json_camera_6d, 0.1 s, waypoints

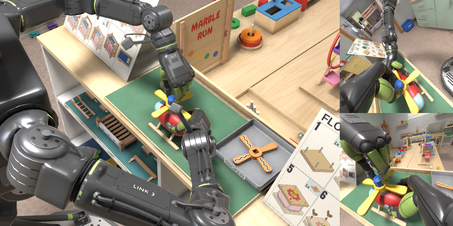R 29 27 1225, -52 8 85, 69 -54 48, 44, tips 16 17 124, 22 77 125, 5 76 125, -12 71 121, -28 88 110. L 9 -42 1186, 0 68 73, -53 -62 58, 10, tips 17 -29 124, 15 -64 125, 7 -44 64, -9 -41 57, -21 -41 52. Base. Camera 994, 0 -68 -73
{"right": {"position": [0.029, 0.027, 1.225], "rotation": [-0.497, -0.838, -0.224, 0.694, -0.540, 0.476], "gripper": 0.044, "thumb": [0.016, 0.017, 0.124], "index": [0.022, 0.077, 0.125], "middle": [0.005, 0.076, 0.125], "ring": [-0.012, 0.071, 0.121], "little": [-0.028, 0.088, 0.110]}, "left": {"position": [0.009, -0.042, 1.186], "rotation": [-0.851, 0.384, -0.359, -0.526, -0.620, 0.582], "gripper": 0.010, "thumb": [0.017, -0.029, 0.124], "index": [0.015, -0.064, 0.125], "middle": [0.007, -0.044, 0.064], "ring": [-0.009, -0.041, 0.057], "little": [-0.021, -0.041, 0.052]}, "base": [0.000, 0.000, 0.000]}

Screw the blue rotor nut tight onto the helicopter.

{"right": {"position": [0.029, 0.031, 1.229], "rotation": [-0.502, -0.838, -0.217, 0.689, -0.538, 0.486], "gripper": 0.030, "thumb": [0.012, 0.051, 0.114], "index": [0.020, 0.057, 0.121], "middle": [0.005, 0.065, 0.122], "ring": [-0.011, 0.068, 0.121], "little": [-0.028, 0.089, 0.110]}, "left": {"position": [0.010, -0.043, 1.184], "rotation": [-0.965, 0.189, -0.180, -0.262, -0.704, 0.661], "gripper": 0.000, "thumb": [0.019, -0.068, 0.105], "index": [0.023, -0.027, 0.106], "middle": [0.007, -0.045, 0.063], "ring": [-0.011, -0.043, 0.056], "little": [-0.021, -0.042, 0.051]}, "base": [0.000, 0.000, 0.000]}
